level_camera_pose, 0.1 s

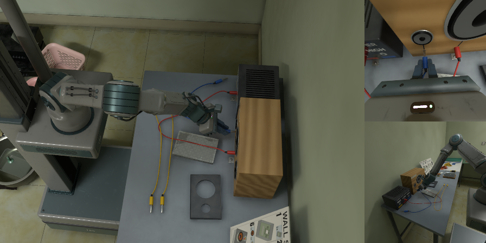R 126 1398 772, 67 74 -6, -9 0 -100, 13. Camera 2252, -2 86 50, 100 3 0
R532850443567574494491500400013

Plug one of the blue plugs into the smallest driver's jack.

R534849443567574494491500400000
